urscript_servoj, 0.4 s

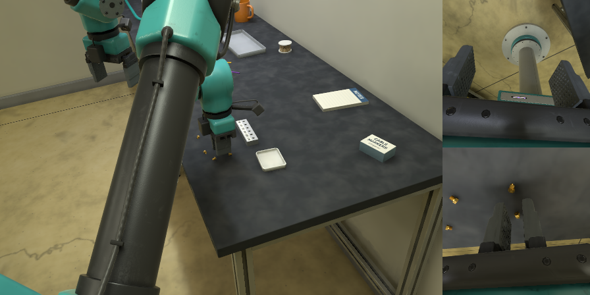R joints -22 55 96 -29 40 -91, 645 -13 36, 0 1 -100, -68 -74 0, 18. L joints -13 27 106 -24 54 28, 587 220 230, 0 0 -100, 0 -100 0, 94. Camera -32 -419 605, 69 42 -59, 45 -89 -10
servoj([-0.3882, 0.9567, 1.6815, -0.5012, 0.7035, -1.5923]) # right
rq_move(205) # right
servoj([-0.2216, 0.4650, 1.8499, -0.4233, 0.9506, 0.4913]) # left
rq_move(0) # left

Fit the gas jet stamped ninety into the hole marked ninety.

servoj([-0.3820, 0.9886, 1.6828, -0.5232, 0.6725, -1.5704]) # right
